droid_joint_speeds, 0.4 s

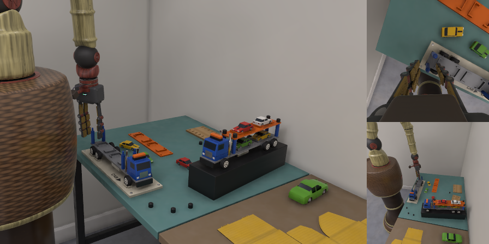R joints -19 11 67 96 -8 1 9, 379 119 85, 6 2 -100, 30 -95 0, 48. Torso joints 399. Base. Camera -354 -944 573, 72 62 -33, 66 -75 4

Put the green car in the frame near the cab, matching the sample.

[0.00, -0.09, -0.20, 0.23, 0.13, 0.06, -0.13, 0.64, 0.000, 0.000, 0.000, 0.000]
